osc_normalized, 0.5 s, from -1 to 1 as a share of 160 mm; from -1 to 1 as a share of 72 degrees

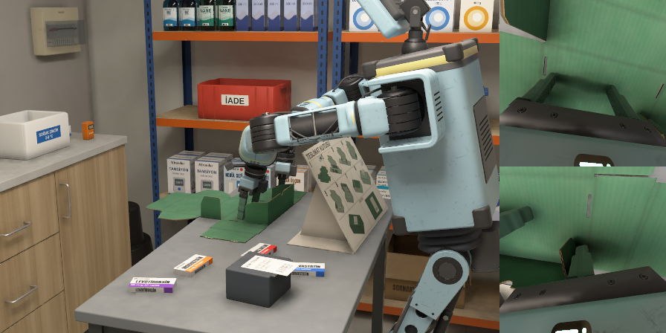R 489 -128 24, 4 15 -99, 34 -93 -13, 0. L 536 27 16, 20 1 -98, 5 -100 0, 96. Base. Camera -324 1773 641, 43 -87 -24, -90 -44 -1

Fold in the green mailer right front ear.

[-0.192, 0.247, 0.001, 0.018, 0.036, -0.196, 1.00, 0.000, 0.000, 0.000, 0.000, 0.000, 0.000, -0.74, 0.000, 0.000, 0.000]
